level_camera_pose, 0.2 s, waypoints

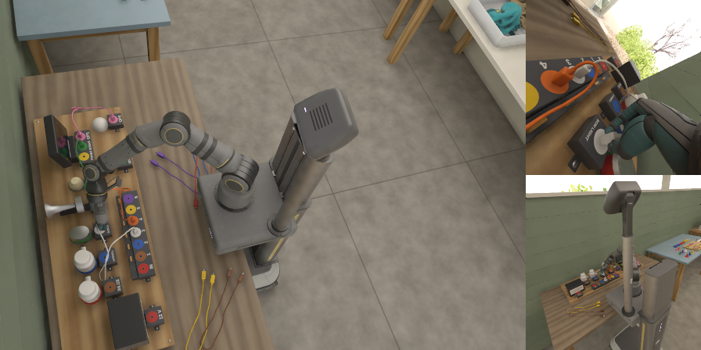R -305 1495 553, -17 97 -16, 31 -10 -95, 0, tips 0 30 102, 15 45 105, 6 38 53. Base. Camera 1556, 15 87 47, 98 -17 0
R424874388483597484531490405000t500500500i500500500m500500500 B500500500

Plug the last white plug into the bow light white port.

R424875388482597487531494405000t516528487i504472483
